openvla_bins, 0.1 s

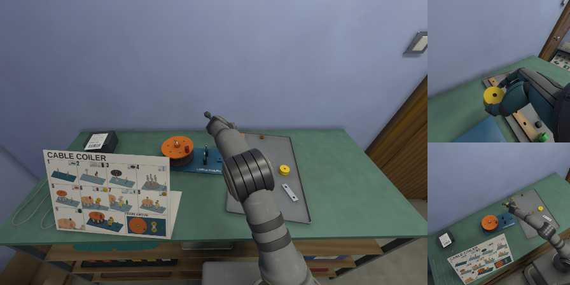R 53 -50 846, -25 27 93, 89 -31 33, 24, tips 13 14 104, 13 64 105, 5 38 53. Base. Camera 675, 0 -74 -68

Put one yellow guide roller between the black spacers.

114 133 125 129 124 123 28 128 128 128 128 128 128 128 128 128 128 128 128
